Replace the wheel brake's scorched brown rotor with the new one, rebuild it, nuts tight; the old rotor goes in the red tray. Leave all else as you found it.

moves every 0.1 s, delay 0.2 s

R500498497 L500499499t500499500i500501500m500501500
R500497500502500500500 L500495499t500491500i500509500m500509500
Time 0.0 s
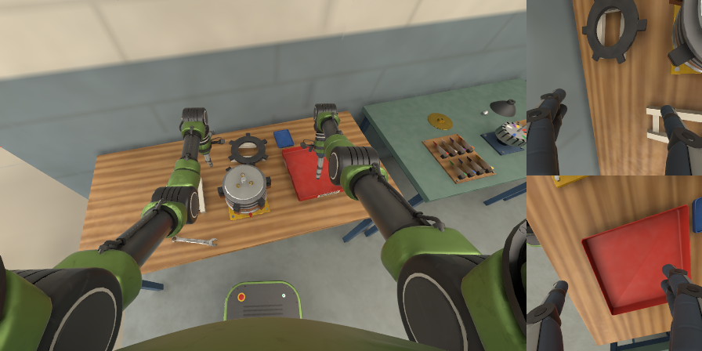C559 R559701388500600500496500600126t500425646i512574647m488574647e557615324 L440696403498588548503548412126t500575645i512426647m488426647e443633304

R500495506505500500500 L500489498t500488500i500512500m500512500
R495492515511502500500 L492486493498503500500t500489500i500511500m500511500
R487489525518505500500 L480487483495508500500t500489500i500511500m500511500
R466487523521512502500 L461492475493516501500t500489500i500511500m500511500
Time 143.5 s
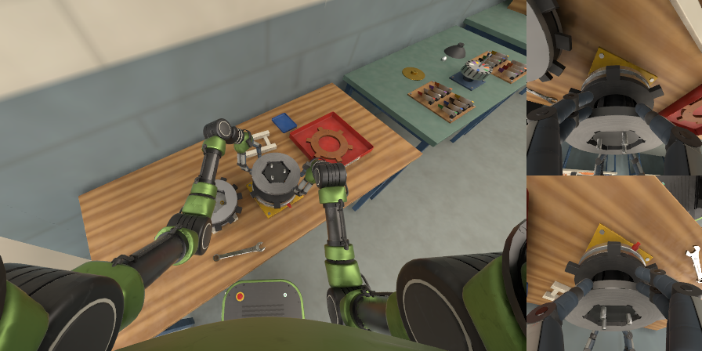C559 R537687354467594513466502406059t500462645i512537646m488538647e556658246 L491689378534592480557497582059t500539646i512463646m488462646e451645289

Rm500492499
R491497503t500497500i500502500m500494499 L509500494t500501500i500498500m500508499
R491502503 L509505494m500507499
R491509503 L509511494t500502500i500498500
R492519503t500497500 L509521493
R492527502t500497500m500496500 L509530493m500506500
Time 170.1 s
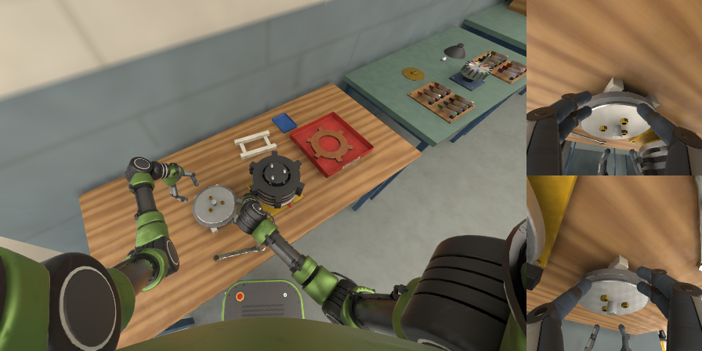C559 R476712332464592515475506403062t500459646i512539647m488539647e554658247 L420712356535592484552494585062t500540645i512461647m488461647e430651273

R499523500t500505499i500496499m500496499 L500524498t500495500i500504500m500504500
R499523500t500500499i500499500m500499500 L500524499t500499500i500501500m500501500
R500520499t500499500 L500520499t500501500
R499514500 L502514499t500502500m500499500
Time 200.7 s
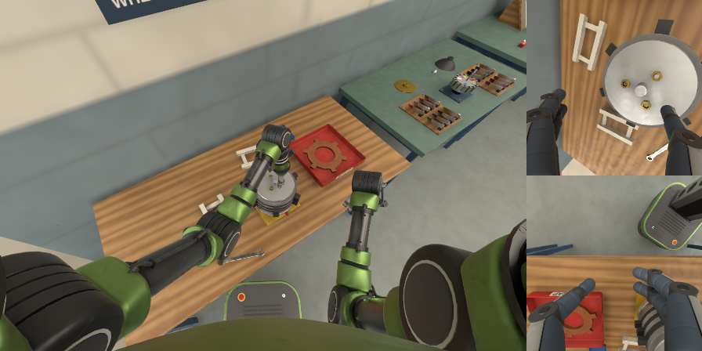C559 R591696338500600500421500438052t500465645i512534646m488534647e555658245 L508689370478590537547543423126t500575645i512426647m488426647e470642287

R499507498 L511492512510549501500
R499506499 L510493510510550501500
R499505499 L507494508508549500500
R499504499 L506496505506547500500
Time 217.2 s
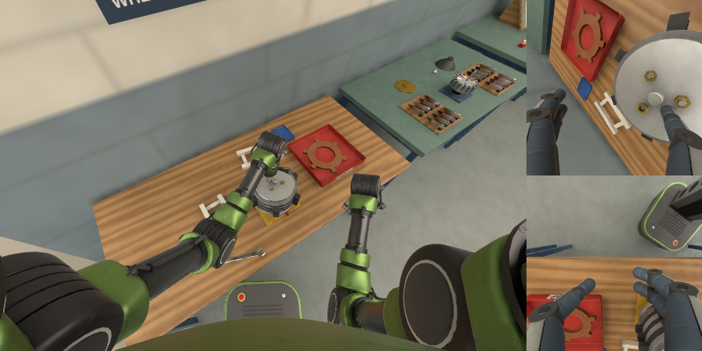C559 R592700337500600500421500438052t500465645i512534646m488534647e555658244 L515692376527582551462557427126t500575645i512426647m488426647e467645284

L502491491496535504500
L503496489495543505500
L504500486495547506500
L504501485495549507500
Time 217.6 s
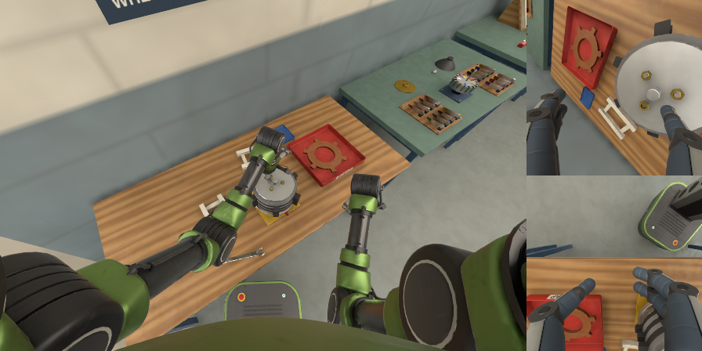C559 R592700337500600500421500438052t500465645i512534646m488534647e555658244 L516688374536584540443554438126t500575645i512426647m488426647e467644286

L504501484496550508500
L505502484497550508500
L505501484499550509500
L505502484500550509500
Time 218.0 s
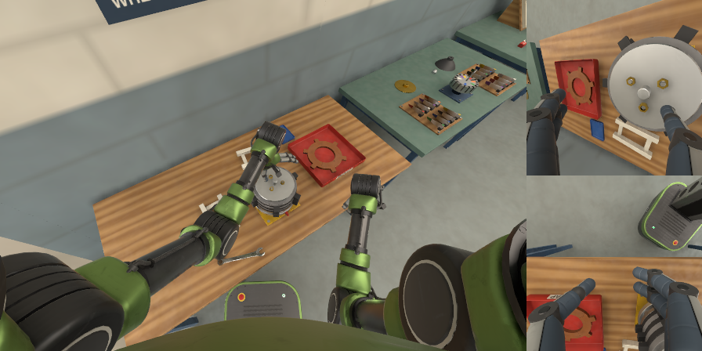C559 R592700337500600500421500438052t500465645i512534646m488534647e555658244 L518689369544589514415546474126t500575645i512426647m488426647e470641289

L506502484501550509500
L506501484502550508500
L506501484503550508500
L506502483504550507500
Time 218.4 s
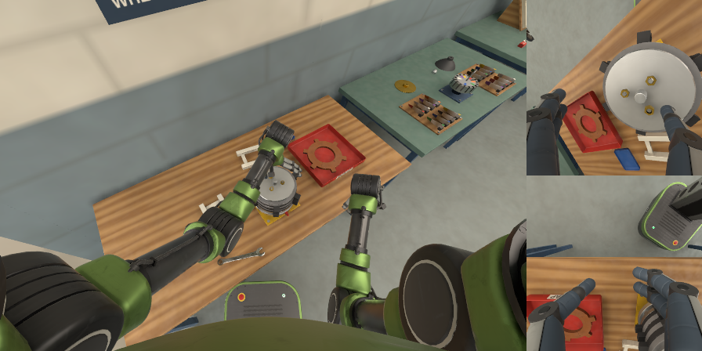C559 R592700337500600500421500438052t500465645i512534646m488534647e555658244 L520690363535593489412537529126t500575645i512426647m488426647e473640290

L506503484505548506500
L506504485505544505500
L503508489504531504500
L501512493503518502500
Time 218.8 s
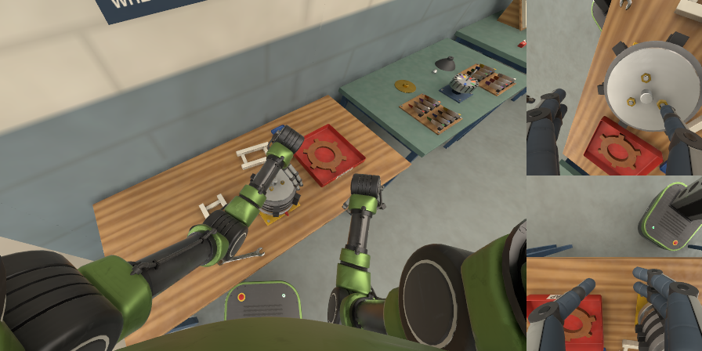C559 R592700337500600500421500438052t500465645i512534646m488534647e555658244 L522691359521595479433530568126t500575645i512426647m488426647e475641286

L499510497
hold
L499502499
hold
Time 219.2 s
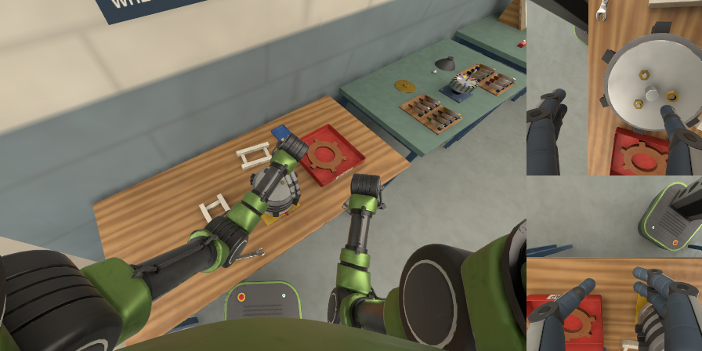C559 R592700337500600500421500438052t500465645i512534646m488534647e555658244 L522694357514597478449526582126t500575645i512426647m488426647e474642284

hold
hold
L499505498
L496510497
L482512494
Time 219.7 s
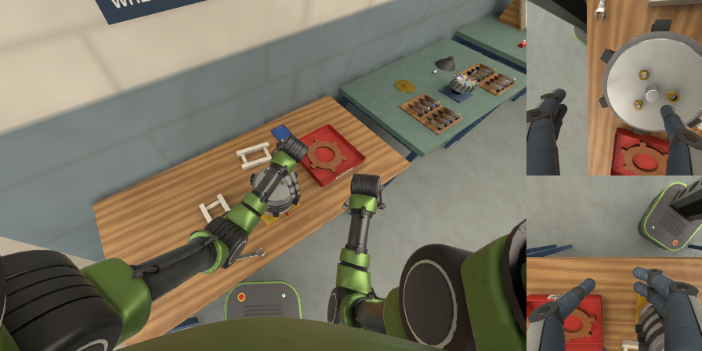C559 R592700337500600500421500438052t500465645i512534646m488534647e555658244 L522694357514597478449526582126t500575645i512426647m488426647e474643284

L469511492
L470513493
L481517498
L495514507
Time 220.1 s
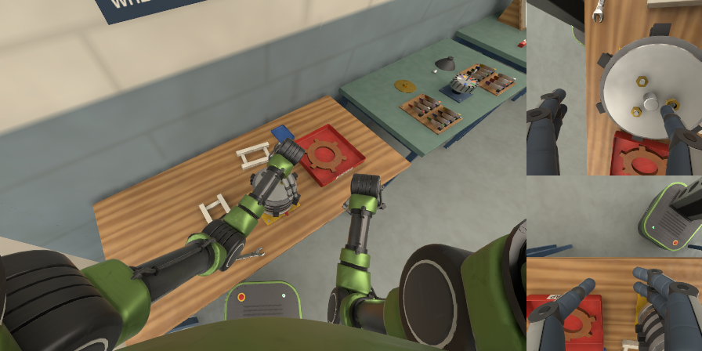C559 R592700337500600500421500438052t500465645i512534646m488534647e555658244 L516699355514597478449526582126t500575645i512426647m488426647e470646280

L503508514
L508502516
L512499514500500500500t500501500
L517498508
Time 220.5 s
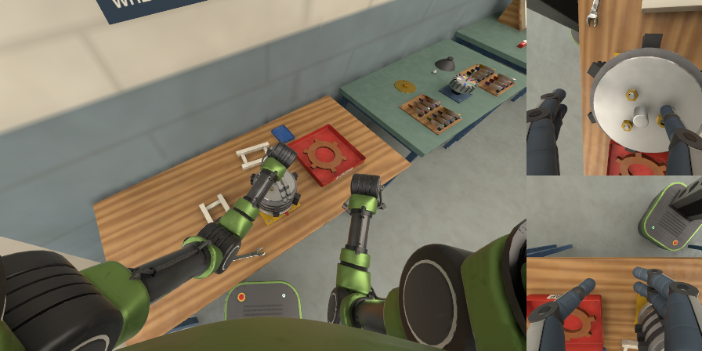C559 R592700337500600500421500438052t500465645i512534646m488534647e555658244 L515702358514597478448526581126t500575645i512426647m488426647e471644283

L520498501
L517499491t500495503
L513497485t500493504
L509490484t500490505
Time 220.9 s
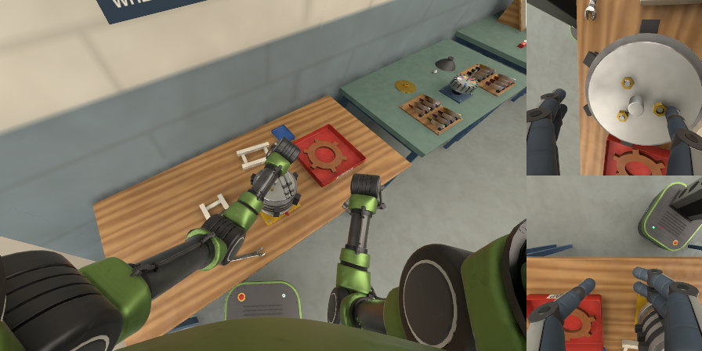C559 R592700337500600500421500438052t500465645i512534646m488534647e555658243 L519702360514597478448526581126t500581643i512426647m488426647e474642285

L503483486t500487506
L486486486t500486506
L471494488t500491503
L471506493t500500499
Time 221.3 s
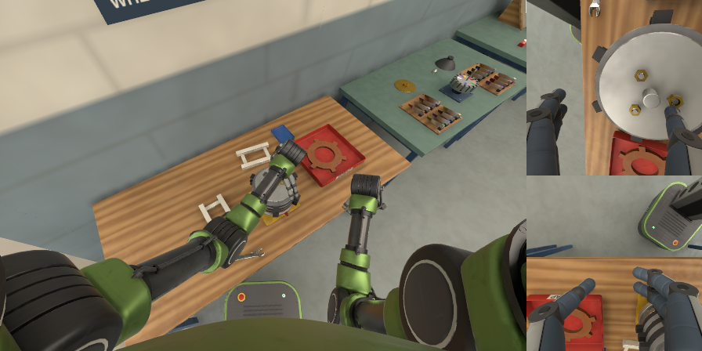C559 R591700337500600500421500438052t500465645i512534646m488534647e554658243 L522699357514597478449526582126t500574646i512426647m488426647e473643282

L481515499t500502499
L495514507t500505498
L503508513t500504499
L508502515
